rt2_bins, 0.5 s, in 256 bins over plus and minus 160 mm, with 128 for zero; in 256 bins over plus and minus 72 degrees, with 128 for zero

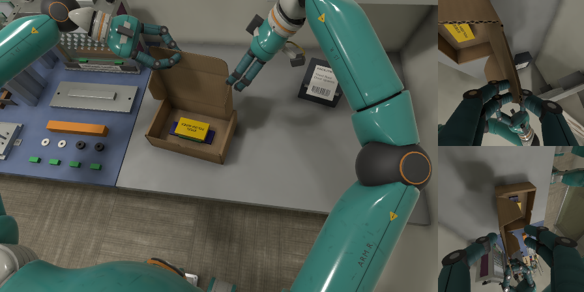R 593 -73 1039, -11 51 -85, -98 9 18, 44, tips 0 -31 145, 12 30 146, -12 30 147. L 615 86 1045, 19 -81 -56, 91 -7 41, 0, tips 0 9 144, 12 -8 146, -12 -3 144. Base. Camera 208 -162 1505, 39 17 -90, 24 -97 -8

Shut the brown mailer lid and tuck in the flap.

0 129 130 128 128 128 129 166 128 128 128 128 128 128 128 128 128 112 129 114 126 89 129 255 128 127 127 128 130 128 128 127 129 128 128 128
